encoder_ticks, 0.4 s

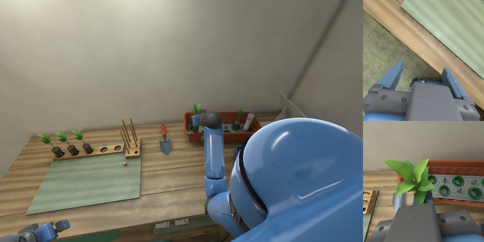R joints 36 11 124 10 -86 -9, 526 -497 232, 70 -31 -64, -40 -92 0, 3. L joints 1 0 133 1 -108 -1, 469 221 148, 43 0 -91, 0 -100 0, 94. Torso joints 661. Base. Camera 95 -52 792, 57 -46 -68, -62 -78 0
2460,2178,3454,2157,1073,1947,3,2061,2045,3561,2055,825,2037,94,661,0,0,2048

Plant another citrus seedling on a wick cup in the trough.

2564,2255,3317,2179,1126,1912,5,2061,2045,3561,2055,825,2037,94,661,0,0,2048
